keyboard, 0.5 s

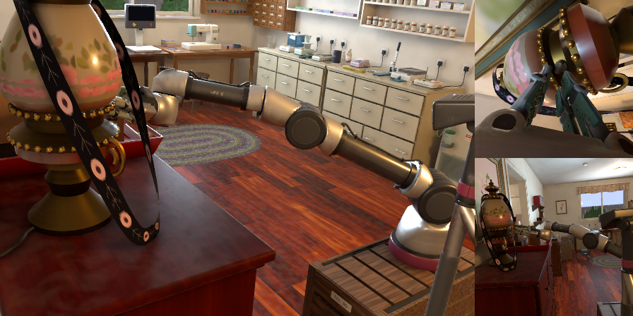R -262 252 940, -35 -32 -88, 58 67 -47, 19. Camera 1579, 2 36 93, 100 -6 0

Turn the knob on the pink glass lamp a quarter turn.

> a7 r3 s16
